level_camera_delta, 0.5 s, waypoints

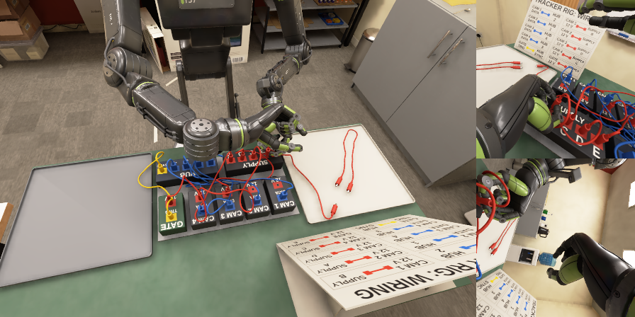R 156 383 319, 92 31 -25, 33 -22 92, 13, tips 15 27 124, 15 67 125, 6 43 74, -10 41 66, -22 39 59. L 117 553 395, -43 59 -68, -83 3 56, 2, tips 18 -33 107, 18 -55 110, 6 -45 63, -10 -43 56, -22 -42 51. Base. Camera 625, 4 82 56, 100 -5 0

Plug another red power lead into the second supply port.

R500500500500500500499t500500500i500500500m500500500r500500500l500500500 L503505503500499500498t500492495i503512492m500501501r500500500l500500500 B500500500
